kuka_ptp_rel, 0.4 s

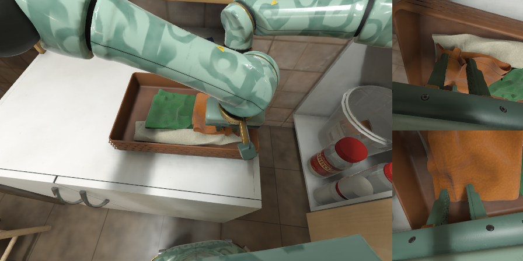R joints 112 30 -106 87 -104 96 -143, 561 -148 31, -22 5 -97, 22 97 0, 28. L joints 123 -10 -110 97 108 -80 119, 459 -119 50, 24 -6 -97, 22 98 -1, 30. Torso joints 129. Base. Head -8 60. Camera 237 -9 440, 49 -7 -87, -14 -99 0

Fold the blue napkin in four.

R: PTP_REL {A1 5.39, A2 1.31, A3 1.11, A4 3.72, A5 0.46, A6 3.40, A7 1.13}
L: PTP_REL {A1 4.69, A2 2.22, A3 3.43, A4 1.59, A5 5.82, A6 -2.59, A7 -1.24}
